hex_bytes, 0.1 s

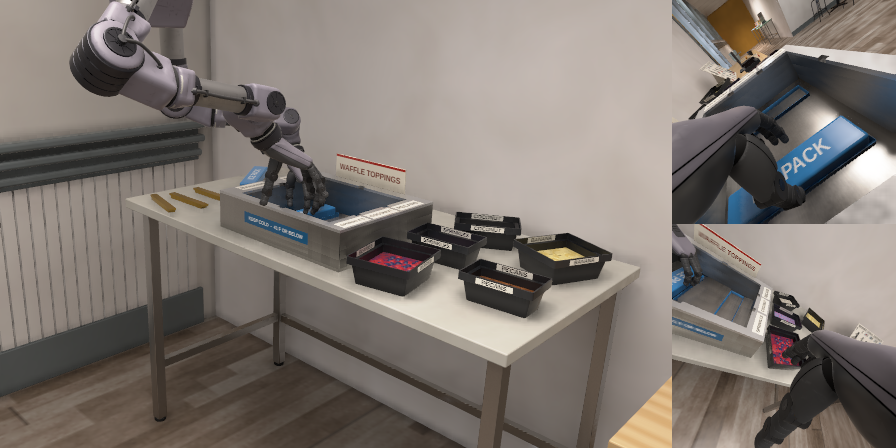R -81 413 1413, 0 100 0, 89 0 45, 96, tips 15 -12 123, 26 105 124, 5 106 125, -16 106 122, -40 102 103. L -83 569 1868, -5 100 -5, -67 0 74, 68, tips 15 -8 125, 24 -86 126, 5 -96 126, -14 -86 122, -36 -86 109. Base. Camera 1427, 1 31 95, 100 -4 0

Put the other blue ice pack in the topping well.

80080080080080080000080080080080080080080080080080080080080080080081E7F66FA8008008004DD8008008008008008008008127FF8008008007FD7E57F7800800800
